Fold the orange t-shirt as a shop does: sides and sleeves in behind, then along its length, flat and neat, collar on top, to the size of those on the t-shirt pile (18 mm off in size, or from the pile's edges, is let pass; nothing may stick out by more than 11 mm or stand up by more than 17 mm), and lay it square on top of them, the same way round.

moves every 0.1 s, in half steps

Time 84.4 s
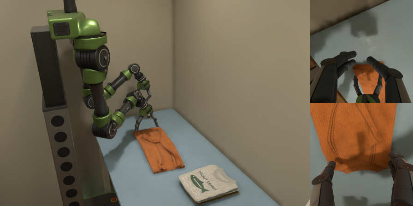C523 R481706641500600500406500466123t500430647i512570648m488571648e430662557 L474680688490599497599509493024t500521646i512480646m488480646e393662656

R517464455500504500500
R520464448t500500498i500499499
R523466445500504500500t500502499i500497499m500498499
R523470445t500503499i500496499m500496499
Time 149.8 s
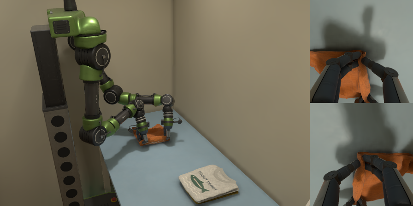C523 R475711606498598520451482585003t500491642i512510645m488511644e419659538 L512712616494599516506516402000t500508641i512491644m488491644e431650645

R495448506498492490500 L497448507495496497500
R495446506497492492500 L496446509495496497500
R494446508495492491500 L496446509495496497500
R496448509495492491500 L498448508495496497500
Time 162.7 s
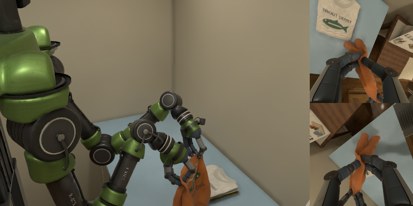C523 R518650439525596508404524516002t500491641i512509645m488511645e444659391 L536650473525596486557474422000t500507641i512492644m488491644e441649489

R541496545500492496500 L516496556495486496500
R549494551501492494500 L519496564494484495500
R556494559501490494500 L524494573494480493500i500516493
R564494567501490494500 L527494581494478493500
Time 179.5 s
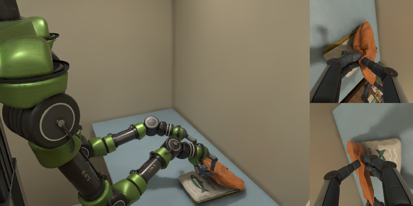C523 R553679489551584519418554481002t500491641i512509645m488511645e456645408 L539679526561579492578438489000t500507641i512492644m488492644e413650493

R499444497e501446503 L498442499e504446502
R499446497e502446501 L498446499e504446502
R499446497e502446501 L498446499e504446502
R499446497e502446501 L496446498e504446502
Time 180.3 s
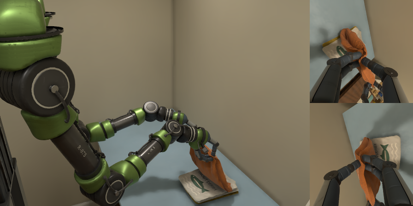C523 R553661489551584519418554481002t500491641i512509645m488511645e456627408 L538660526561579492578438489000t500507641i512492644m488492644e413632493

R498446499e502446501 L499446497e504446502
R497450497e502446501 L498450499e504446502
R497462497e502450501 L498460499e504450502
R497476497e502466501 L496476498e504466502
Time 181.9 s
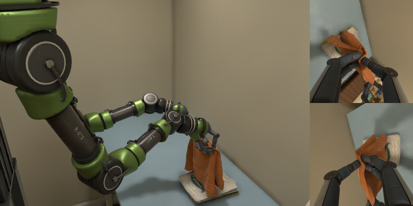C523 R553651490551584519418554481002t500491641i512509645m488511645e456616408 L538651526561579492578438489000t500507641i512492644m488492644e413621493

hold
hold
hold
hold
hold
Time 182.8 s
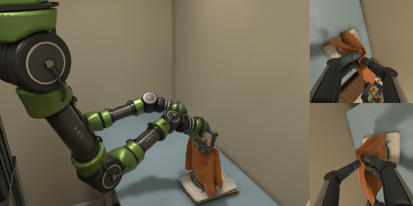C523 R551652493551584519418554482002t500491641i512509645m488511645e454616411 L537651529561579493578439489000t500507641i512492644m488492644e411621496

B493538500
B492546500
B492552500
B491557500
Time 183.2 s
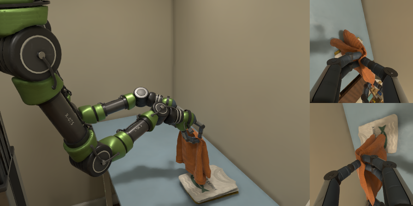C523 R540651512551584519418554481002t500491641i512509645m488511645e445616427 L526651548561579492578438489000t500507641i512492644m488492644e402621512

B490560500
B490562500
B491562500
B490562500
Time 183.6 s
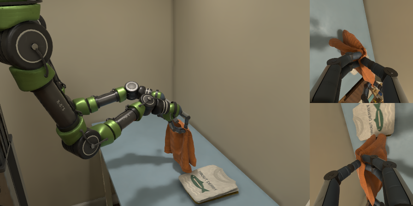C523 R527651535551584519418554481002t500491641i512509645m488511645e432616450 L513651571561579492578438489000t500507641i512492644m488492644e389621536

B490559500
B491555500
B492549500
B493543500
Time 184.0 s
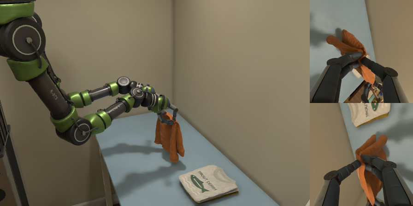C523 R516651556551584518418554481002t500491641i512509645m488511645e421616471 L501651592561579492578438490000t500507641i512492644m488492644e377621556

B495534500
B496525500
B497516500
hold
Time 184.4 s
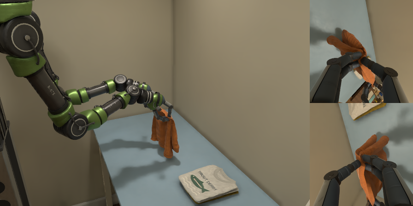C523 R511651564551584518418554481002t500491641i512509645m488511645e415616481 L497651600561579492578438490000t500507641i512492644m488492644e372621567

hold
hold
hold
hold
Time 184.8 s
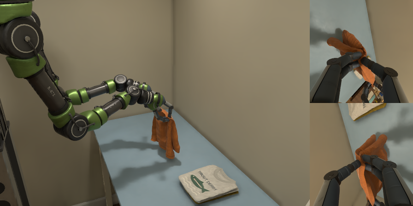C523 R512651563551584519418554481002t500491641i512509645m488511645e415616482 L497651599561579492578438489000t500507641i512492644m488492644e372621567

hold
hold
hold
hold
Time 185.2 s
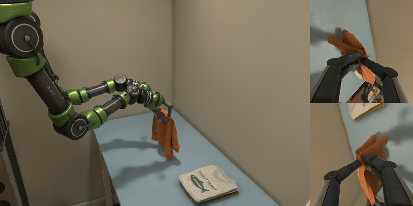C523 R511651564551584518418554481002t500491641i512509645m488511645e415616482 L497651600561579492578438489000t500507641i512492644m488492644e371621567

hold
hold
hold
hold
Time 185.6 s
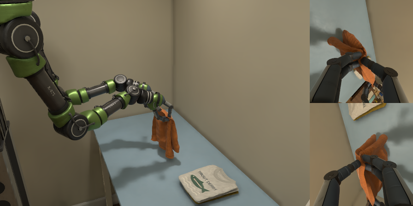C523 R511651563551584519418554481002t500491641i512509645m488511645e415616482 L497651600561579492578438489000t500507641i512492644m488492644e371621567

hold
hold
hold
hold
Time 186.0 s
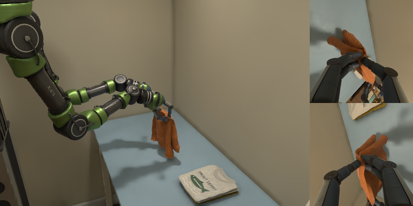C523 R511651564551584518418554481002t500491641i512509645m488511645e415616482 L497651600561579492578438489000t500507641i512492644m488492644e371621567

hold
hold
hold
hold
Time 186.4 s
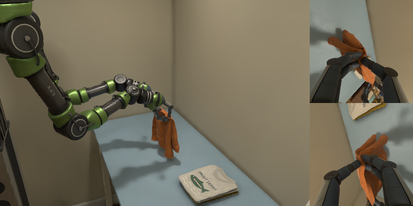C523 R511651564551584518418554481002t500491641i512509645m488511645e415616482 L497651600561579492578438489000t500507641i512492644m488492644e371621567

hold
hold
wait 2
R495498496 L495498497
R493498492 L491498496
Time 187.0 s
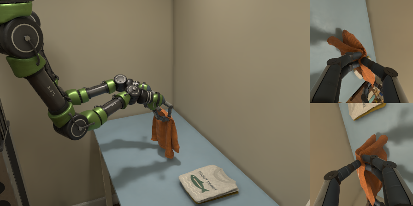C523 R511651563551584518418554481002t500491641i512509645m488511645e415616482 L497651600561579492578438489000t500507641i512492644m488492644e371621567

R485498489499500502500 L486498491501500503500
R479498484498500504500 L480498486500502504500
R472498480499500506500 L472496480499502506500
R465498475498500508500 L464498477498502508500
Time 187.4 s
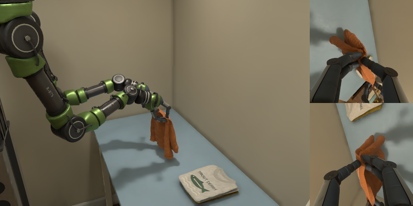C523 R508651561549585518417552481002t500491641i512509645m488511645e413617480 L493651598559580492580440489000t500507641i512492644m488492644e369621566

R456498471498498508500 L456498471500504509500
R448498465498498510500 L451498468499504511500
R441498462497498512500 L442498462500504513500
R436498457496500514500 L438496458500504513500m500516492
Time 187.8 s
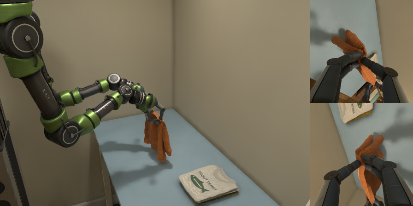C523 R499651556544588517414547479002t500491641i512509645m488511645e408619474 L485651592553584491583446487000t500507641i512492644m488492644e363622563

R432498456496498514500 L434498456500506515500
R431500455496498514500 L432500457500506515500
R430500456498498514500 L433500458500504515500
R432500457497498516500 L432500457498504514500
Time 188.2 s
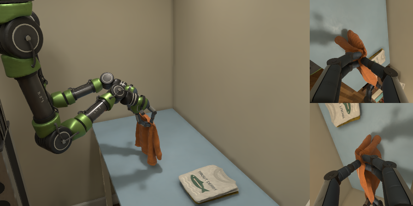C523 R487652549536592516411539478002t500491641i512509645m488511645e402621467 L473652585546588489587453485000t500507641i512492644m488492644e355622559

R432500457495498515500 L432500457498504514500
R432500457495498515500 L431500459498504514500
R431500459496498514500 L433498460500504515500
R431500459496498514500 L433498460500504515500
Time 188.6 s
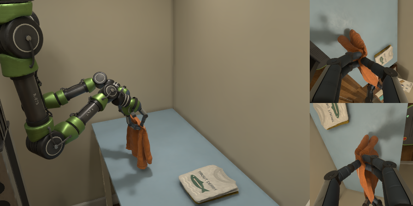C523 R475652542528595515408531476002t500492641i512509645m488511645e397622460 L462652579538592488590460483000t500507641i512492644m488492644e347622555

R431500459496498514500 L432500462500504515500
R433500460496498514500 L432502462500504515500
R430502461497498516500 L430502461500504515500
R426504459497496516500 L426502459497504516500
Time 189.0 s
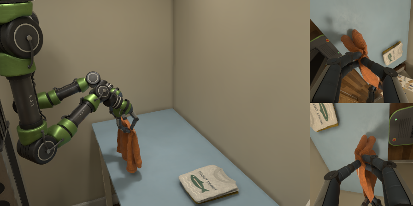C523 R463652536520597513406522474001t500492641i512509645m488511645e393622453 L450652572529595487593469481000t500506641i512492644m488492644e339621552

R423506458497496516500 L422504459497504516500
R421506457495496515500t500518491 L418506458498504519500
R418508458494496517500 L418508458498504519500
R418510458494496517500 L419508456498504519500
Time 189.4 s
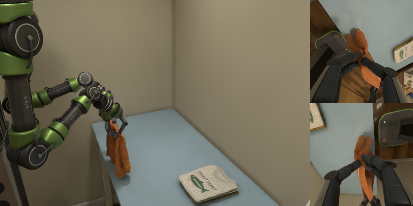C523 R450653529510599511405513472001t500492641i512510645m488511645e388622445 L436653566519597485595478479000t500506641i512492644m488492644e329618550

R420512459496496518500i500482491 L422510459499504517500
R425512461497498516500 L425512461500504515500
R433514464498498514500 L432516466500504515500
R440516468497498512500 L439516470499502513500
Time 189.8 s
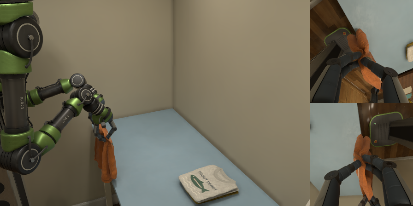C523 R437656523501600509405504470001t500492641i512510645m488512645e385620436 L423656559510598485596487477000t500506641i512492645m488492644e320614548

R451518473498498510500 L450518475498502510500
R461520480 L461520480
R474526486498498504500 L474526486
R481532489 L481532489501500503500
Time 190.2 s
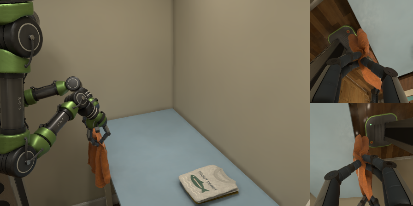C523 R430660519498600508405501469001t500492641i512510645m488512645e384618430 L417660556507598484597490477000t500506641i512492645m488492644e313611548

R486542491 L488540492
R490546493 L490546493
R494548495 L491546496
R495542496 L495542497
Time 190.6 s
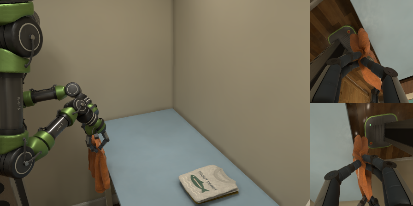C523 R429667518497600508405500469001t500492641i512510645m488512645e384618428 L415667555506599484597491477000t500506641i512492645m488492644e311610549

R503532499 L502532501
R514522504 L514522504
R531514510502498501500 L530514512500498500500
R547510517 L546510519
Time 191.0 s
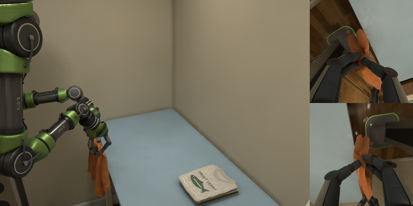C523 R431671519497600508405500468001t500492641i512510645m488512645e383618429 L418671556506599484597491477000t500506641i512492645m488492644e313611549

R560508523500496500500 L560510523500496500500
R569506527 L567508527
R571508526500496500500 L571508528500496500500
R571510526 L571508528
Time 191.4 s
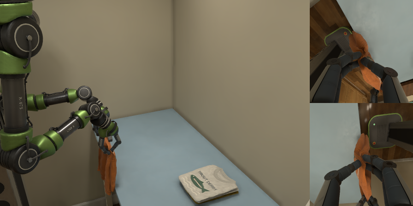C523 R443673524497600508406500466001t500492641i512510645m488512645e384620438 L429673560506599484597491479000t500506641i512492645m488492644e324616551

R566512524501498498500 L567512527500496500500
R562514522 L562516524
R559518521 L558520522500496500500
R559522521 L556522522
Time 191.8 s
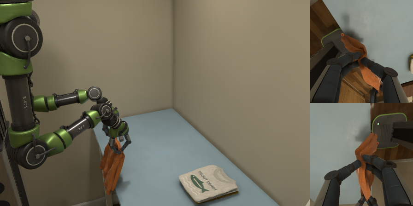C523 R454676527497600508406500466001t500492641i512510645m488512645e387622446 L440676564506599484598491481000t500506641i512492645m488492644e335620553

R557526520 L556526522
R556528522 L556528522500498500500
R552530520 L552528520
R549528518 L549528518500498500500
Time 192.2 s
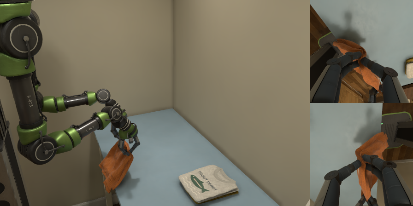C523 R464681531497600508406500466001t500492641i512510645m488512645e393622454 L450681568506599484598491482000t500506641i512492645m488492644e346622556

R542526515 L542526515500498500500
R536522512 L535522514
R529518509 L528518511500498500500
R523514508 L520514509
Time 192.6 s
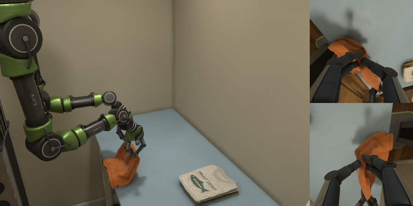C523 R470685533497600508406500466001t500492641i512510645m488512645e397622459 L457685570506599484598492483000t500506641i512492645m488492644e353622558

R515510505 L515510507
R510506502 L509506504
hold
hold
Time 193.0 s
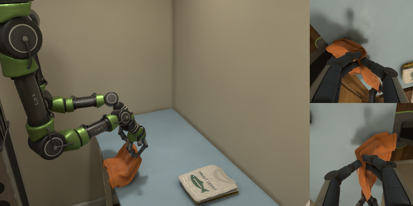C523 R472686534497600508406500466001t500492641i512510645m488512645e398622460 L458686571506599484598492483000t500506641i512492645m488492644e355622559

hold
hold
R498500499
hold
L499500502
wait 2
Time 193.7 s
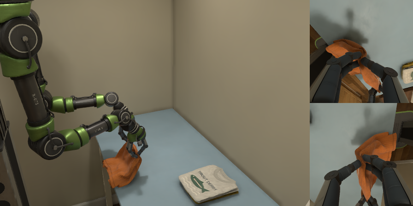C523 R472686534497600508406500466001t500492641i512510645m488512645e398622460 L458686571506599484598492483000t500506641i512492645m488492644e356622559

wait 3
R502498501 L503498499
R505498503 L506498501
R513498506 L514498504
R521498507 L520500509
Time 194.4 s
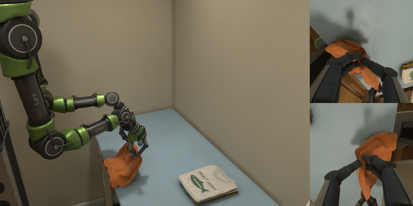C523 R473686535497600508406500466001t500492641i512510645m488512645e399622461 L460686572506599484598492483000t500506641i512492645m488492644e357622559

R532500512 L529502513
R539502516 L539502516501498498500
R544504518 L544502518
R549506518 L547504517
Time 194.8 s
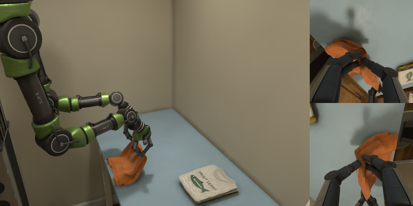C523 R479687537497600508406500466001t500492641i512510645m488512645e404621465 L466687574506599484598491484000t500506641i512492645m488492644e363622561

R549512518499498502500 L549512518500500500500
R549520518 L549520518499500502500
R549534518498500504500 L548534520
R549546518498500504500 L548546520498500504500
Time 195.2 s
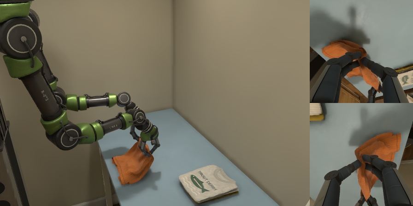C523 R488690540496600508406499465001t500492641i512510645m488512645e411619472 L474690577505599484598492484000t500506641i512492645m488492644e373621564

R545554517 L544554518498502504500
R542556515498500504500 L543556516498502504500
R538554513 L539554516498500504500
R536550512500500504500 L535550514498500504500
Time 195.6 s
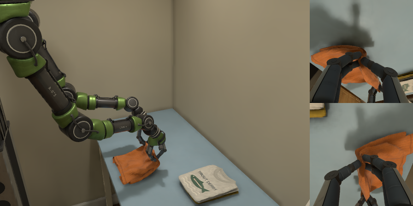C523 R496700543493600506406496465001t500492641i512510645m488512645e421615480 L482700580503598482598494483000t500506641i512492645m488492644e385617568

R531546510 L530546512
R527542508498498504500 L526542510499500502500
R522536506 L521536507501500503500
R515528505499500502500 L516528508
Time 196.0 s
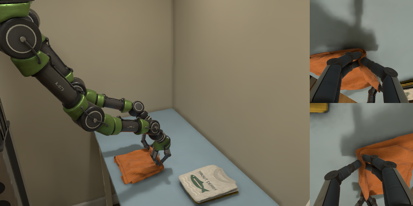C523 R501708545491599506407493465001t500492641i512510645m488512645e432608487 L487708582501598481599496483000t500506641i512492645m488492644e397612572

R508520502 L509518504
R504512500 L504510502499500502500
L500504500
hold
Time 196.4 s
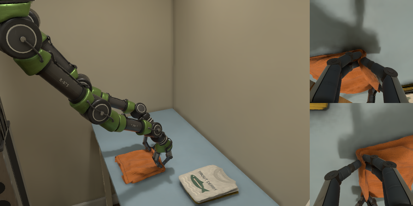C523 R502711546490599506407493465001t500492641i512510645m488512645e437604491 L489711583500598481599497483000t500506641i512492645m488492644e403608574

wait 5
Rt500514493i500485493m500485493 Lt500487495i500512495m500512495
Rt500512495i500486494m500487495 Lt500490496i500510496m500510496
Rt500507497i500491496m500491496 L499498497501502498500t500495499i500506498m500506498
R499496497t500497502i500501499m500500499 Lt500505502i500498500m500498500
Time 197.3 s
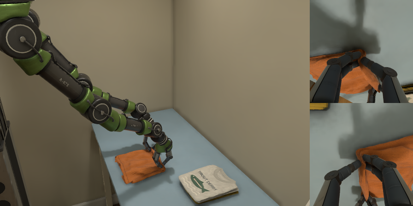C523 R502711546490599506407493465002t500492641i512510646m488512646e437604491 L489711583499598481598497483000t500506642i512491645m488491645e403608574

R501496498t500489504i500508501m500506501 L499496497t500512503i500491501m500491501
R501494498501500498500t500488504i500509501m500507501 L498494499501500498500t500511503m500492502
Rt500486502i500511501m500510501 Lt500514502i500488501m500489501
R496492498t500493501i500506501m500505501 L496492498501500498500t500507501i500494501m500494501
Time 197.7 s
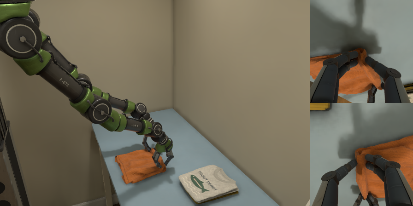C523 R503711546491599506406494465021t500480645i512518646m488518646e437604491 L489711583500598482598496482018t500519645i512483646m488483646e403608574

R496490498501500498500t500495500i500506500m500506500 L496492498501500498500t500507500i500493500m500493500
R496488498t500497500i500504500m500504500 L496490498501500498500t500503500m500495500
R497484497t500495500i500506500m500506500 L496484498t500505500i500494500m500493500
R497478497501500498500i500504500m500504500 L496478498503500499500m500495500
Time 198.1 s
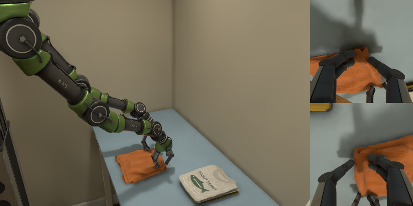C523 R503709546492599506406494465033t500474646i512524647m488524647e434606489 L489710583501598482598496482032t500525645i512476646m488476646e401610573

R496472494502500496500t500495500i500505500m500505500 L495470497503500497500t500505500i500494500m500494500
R494466495 L490466498t500504500
R487464490t500497500i500504500m500504500 L484462497503500497500t500504500i500496500m500496500
R482462487501500498500t500497500i500504500m500504500 L478462496t500503500i500497500m500497500
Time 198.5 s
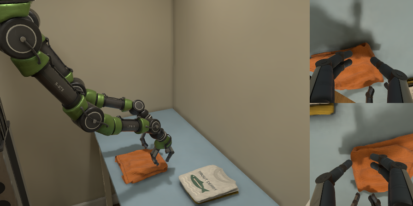C523 R502704545493600507406496465043t500469646i512529647m488529647e429610485 L488704583503599484598495482043t500531645i512471646m488471646e394613571

R467458480502498496500 L464460492505498498500
R454456475500498496500t500498500 L451456486505498498500t500502500i500497500m500498500
R440456468500498496500 L434456481507500499500i500498500
R431458464500496496500t500498500i500501500m500501500 L422456477507500499500t500502500m500498500
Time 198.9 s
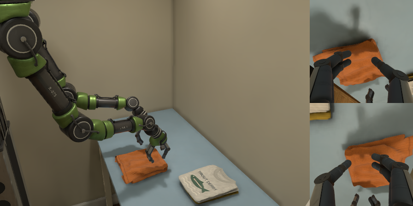C523 R496697542496600507407498464048t500467646i512532647m488532647e419616477 L481698581504599487598494483048t500533645i512468646m488468646e382618567

R425464461500496496500t500499500 L418464477
R425470461499496497500 L420470478504500500500
R429480463 L425480481504500502500
R434488467500498500500 L430490481504500502500
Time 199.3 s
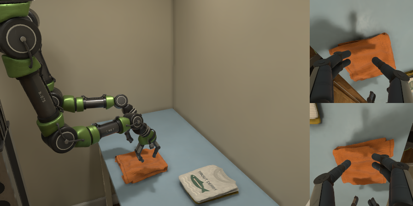C523 R483692535498600507407500462049t500466646i512532647m488533647e406621467 L467692578504599490598494483050t500534645i512468646m488467646e366622562

R436494468500496500500 L431496481504500502500
R437496469 L431496481504500502500
R437496469500496500500 L431496481
R437496469 L431496481502500501500
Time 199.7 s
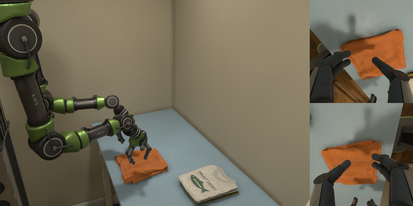C523 R473691530498600507408501461049t500466646i512533647m488533647e397622459 L456691575504600492598495483050t500534645i512468646m488467646e355622559

R437498469 L434498481502500501500
R441500470500498500500 L438498482504500502500
R453500478 L451500486
R467500485 L465500490
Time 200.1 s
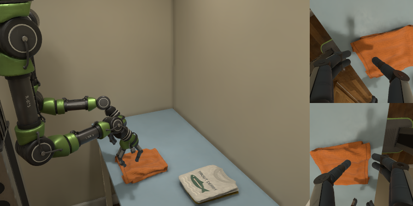C523 R463691526498600507409501459049t500466646i512533647m488533647e390622452 L445691573503600494598496483050t500534645i512468646m488467646e345622556

R482498492 L481500493
hold
L496500498
hold
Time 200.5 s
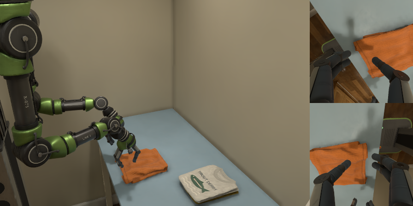C523 R461691525498600507409501459049t500466646i512533647m488533647e389622450 L443691572503600494598496483050t500534645i512468646m488467646e343621555

hold
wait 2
R499500502
hold
hold
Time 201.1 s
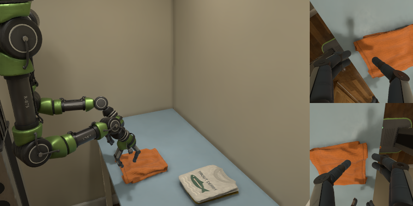C523 R461691525498600507409501459049t500466646i512533647m488533647e389622450 L443691572503600494598496483050t500534645i512468646m488467646e343621555

R497498501500498500500
L498498499
R498498499
hold
R498504499 L498504499
